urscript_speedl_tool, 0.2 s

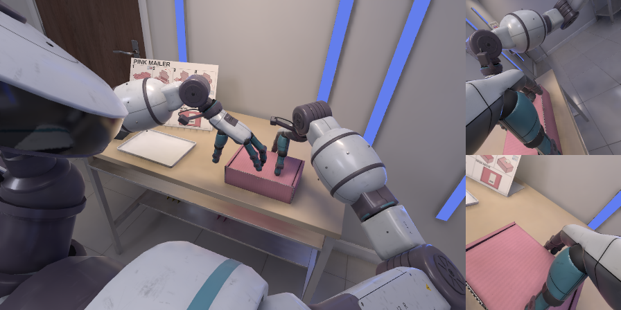R 180 563 769, -19 98 -8, 9 10 99, 119, tips 24 -11 152, 30 128 154, 6 130 155. L 34 507 679, 10 99 4, -95 9 29, 119, tips 21 13 152, 30 -129 153, 5 -130 154. Base. Camera 1445, 2 58 82, 100 -4 0

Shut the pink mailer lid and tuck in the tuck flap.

speedl(in_tool([0.014, 0.008, -0.109, -0.03, -0.03, -0.01]), a=5) # right
rq_move(4) # right
set_thumb([0.000, 0.000, 0.000]) # right
set_index([0.000, 0.000, 0.000]) # right
set_middle([0.000, 0.000, 0.000]) # right
speedl(in_tool([-0.026, 0.143, -0.081, 0.16, 0.03, -0.51]), a=5) # left
rq_move(0) # left
set_thumb([0.000, 0.000, 0.000]) # left
set_index([0.000, 0.000, 0.000]) # left
set_middle([0.000, 0.000, 0.000]) # left
set_base([0.000, 0.000, 0.00])
